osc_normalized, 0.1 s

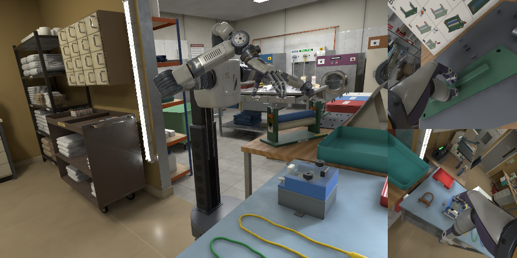R 518 -339 325, 0 0 -100, 100 0 0, 96, tips 15 -12 123, 21 106 124, 4 106 125, -13 107 122, -28 104 102. L 425 721 31, 0 0 -100, -100 3 0, 10, tips 17 -33 124, 28 -58 125, 10 -58 124, -10 -40 64, -21 -39 57. Base. Camera 912 -1178 444, -66 70 -26, 74 67 -8

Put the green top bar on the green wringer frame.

[0.000, 0.000, 0.000, 0.000, 0.000, 0.000, -1.00, 0.000, 0.000, 0.000, 0.000, 0.000, 0.000, 0.000, 0.000, 0.000, 0.000, 0.000, 0.000, 0.000, 0.000, 0.000, 0.001, -0.002, 0.039, 0.000, 0.000, 0.000, 1.00, 0.000, 0.000, 0.000, 0.000, 0.000, 0.000, 0.000, 0.000, 0.000, 0.000, 0.000, -0.011, 0.000, 0.000, 0.000, 0.000, 0.000, 0.000]
